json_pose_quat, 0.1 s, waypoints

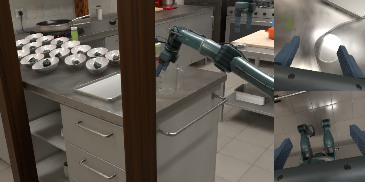R 440 -130 1208, 0 0 -100, 0 -100 0, 110. L 702 155 1026, 45 3 -89, 20 -98 7, 72. Camera -188 1338 1489, 62 -70 -36, -76 -65 -3
{"right": {"position": [0.440, -0.130, 1.208], "rotation": [0.000, -1.000, 0.000, 0.000], "gripper": 0.110}, "left": {"position": [0.702, 0.155, 1.026], "rotation": [0.012, 0.967, 0.106, 0.231], "gripper": 0.072}}

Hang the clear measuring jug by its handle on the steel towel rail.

{"left": {"rotation": [0.012, 0.968, 0.106, 0.228], "gripper": 0.013}}
